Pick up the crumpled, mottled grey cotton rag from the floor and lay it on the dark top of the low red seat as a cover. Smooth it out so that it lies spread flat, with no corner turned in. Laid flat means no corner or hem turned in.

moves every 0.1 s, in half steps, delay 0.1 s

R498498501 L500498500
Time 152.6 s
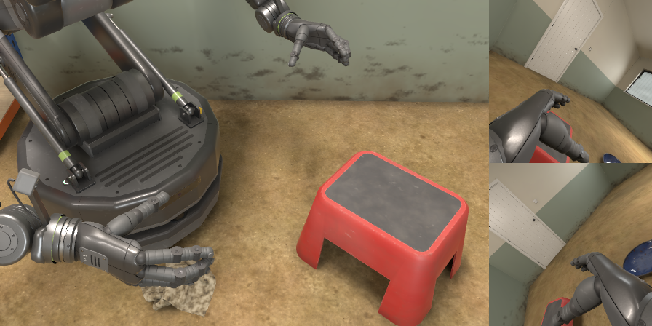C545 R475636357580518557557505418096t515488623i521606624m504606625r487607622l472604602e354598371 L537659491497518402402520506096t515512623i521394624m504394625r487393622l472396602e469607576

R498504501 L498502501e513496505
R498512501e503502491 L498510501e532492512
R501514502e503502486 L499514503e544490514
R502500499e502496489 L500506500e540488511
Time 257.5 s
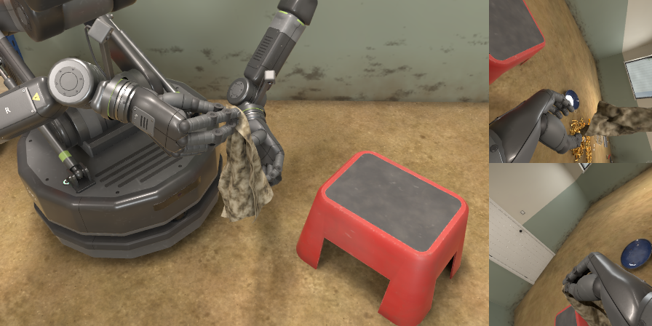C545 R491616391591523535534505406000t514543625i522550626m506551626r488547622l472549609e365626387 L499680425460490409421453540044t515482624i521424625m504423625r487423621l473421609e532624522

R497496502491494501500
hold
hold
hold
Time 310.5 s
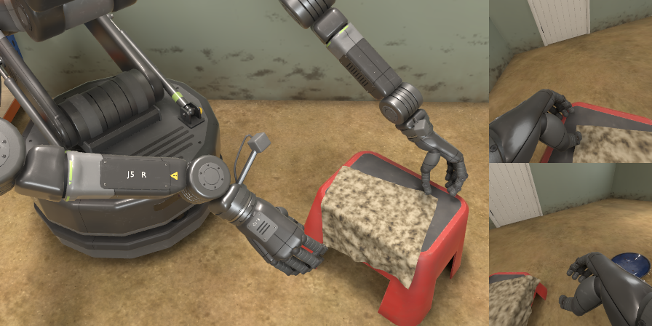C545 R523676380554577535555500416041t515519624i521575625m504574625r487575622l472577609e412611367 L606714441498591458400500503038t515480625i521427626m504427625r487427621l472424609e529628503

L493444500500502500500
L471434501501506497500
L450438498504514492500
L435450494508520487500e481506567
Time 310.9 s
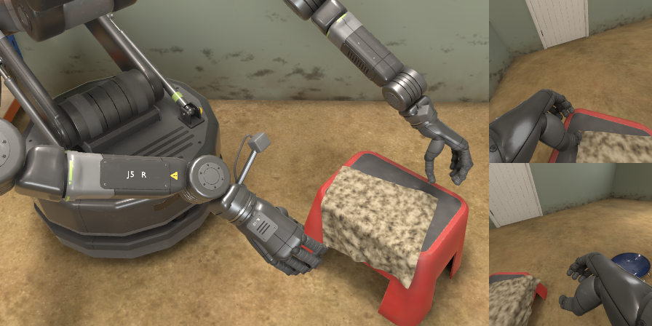C545 R523676380554577535555500416041t515519624i521575625m504574625r487575622l472577609e412611367 L604703441499591459400501506038t515480625i521427626m504427625r487427621l472424609e529628511

L425458491510526483500
L425462491510528483500
L425464491510530483500
L430464490509528484500
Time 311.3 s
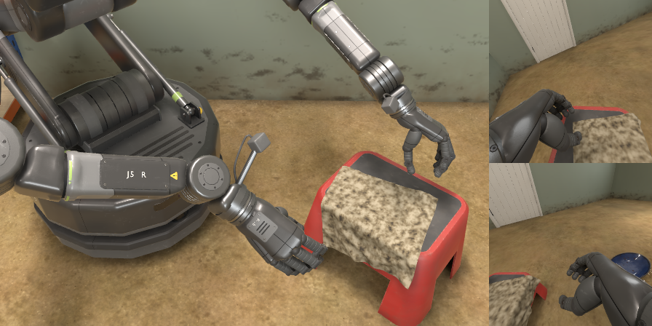C545 R523676380554577535555500416041t515519624i521575625m504574625r487575622l472577609e412611367 L590695439502594465403511523038t515480625i521427626m504427625r487427621l472424609e525629524

L439470493508524487500
L455478495506516491500
L476486497504510495500
hold
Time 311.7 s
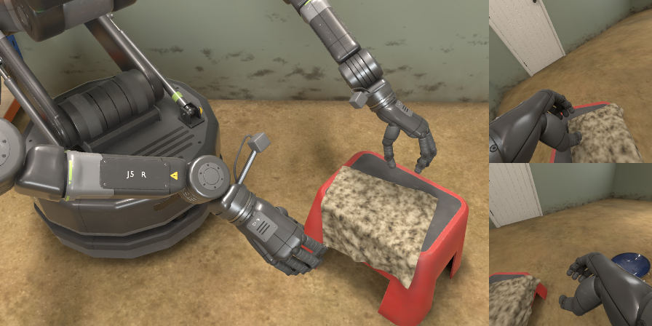C545 R523676380554577535555500416041t515519624i521575625m504574625r487575622l472577609e412611367 L579690438505595470409517538038t515480625i521427626m504427625r487427621l472424609e522629531

L500496500
hold
Lr500499500
L496506498499502503500t500506500i500494500m500494500r500494500l500494500
L492520496502506506500t500512500i500489500m500488500r500488500l500489500
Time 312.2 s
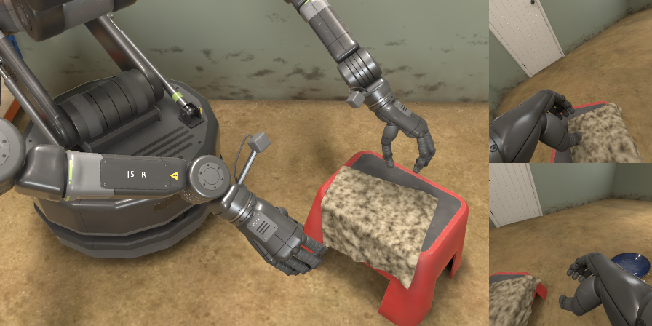C545 R523676380554577535555500416041t515519624i521575625m504574625r487575622l472577609e412611367 L579690438505595470409517539038t515480625i521426626m504427625r487426621l472424609e522628532

L485542493504514509500t500516500i500484500m500484500r500484500l500485499
L482560491508520511500t500516500i500485500m500485500r500484500l500486497
L483574493507520514500l500492498
L485578493505516511500
